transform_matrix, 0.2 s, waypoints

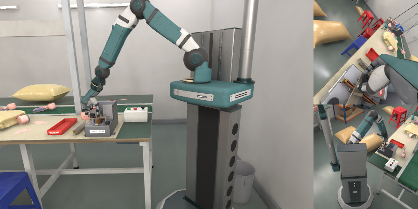R 390 -429 119, -19 7 -98, 70 -69 -18, 18, tips 15 25 124, 15 72 126, 6 44 74. Base. Camera 787 543 419, -64 -72 -25, -74 67 -2
matrix: 0.689 0.700 -0.189 0.390 0.720 -0.691 0.065 -0.429 -0.085 -0.181 -0.980 0.119; gripper: 0.018; thumb: 0.015 0.025 0.124; index: 0.015 0.072 0.126; middle: 0.006 0.044 0.074
base: 0.000 0.000 0.000

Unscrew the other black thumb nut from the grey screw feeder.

matrix: 0.704 0.690 -0.169 0.395 0.705 -0.707 0.049 -0.453 -0.086 -0.154 -0.984 0.114; gripper: 0.016; index: 0.015 0.068 0.125; middle: 0.007 0.044 0.074
base: 0.000 0.000 0.001
